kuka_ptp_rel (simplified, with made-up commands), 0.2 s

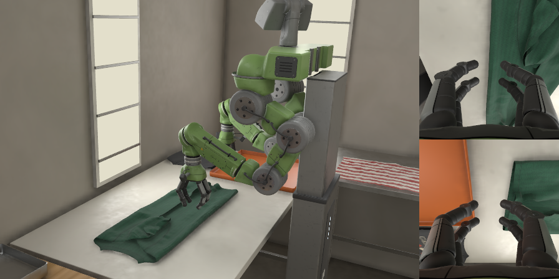R joints 19 -42 74 86 107 163 -3, 361 -291 116, 1 0 -100, -2 100 0, 38, tips 18 -27 147, 18 28 146, -18 27 147, -18 -27 146. L joints -2 -64 76 103 108 163 -71, 280 191 117, -5 -1 -100, 100 0 -5, 38, tips 19 27 147, 18 -27 147, -18 -27 147, -18 27 147. Torso joints 717. Base. Camera -369 1487 779, 40 -87 -28, -90 -43 3

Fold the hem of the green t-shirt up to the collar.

R: PTP_REL {A1 -1.44, A2 -0.04, A3 -1.20, A4 1.18, A5 0.88, A6 -1.09, A7 -0.79}
R: GRIP(21.9)
R: SET_thumb({thumb_x 0.0, thumb_y 2.0, thumb_z -0.6})
R: SET_index({index_x 0.0, index_y -5.0, index_z -1.1})
R: SET_middle({middle_x 0.0, middle_y -4.3, middle_z -1.1})
R: SET_ring({ring_x 0.0, ring_y 4.5, ring_z -1.1})
L: PTP_REL {A1 -1.53, A2 3.98, A3 -0.35, A4 -2.63, A5 0.42, A6 0.55, A7 1.46}
L: GRIP(34.7)
L: SET_thumb({thumb_x 0.0, thumb_y 1.2, thumb_z 0.5})
L: SET_index({index_x 0.0, index_y -1.8, index_z 0.5})
L: SET_middle({middle_x 0.0, middle_y -2.8, middle_z 0.5})
L: SET_ring({ring_x 0.0, ring_y 1.9, ring_z 0.5})
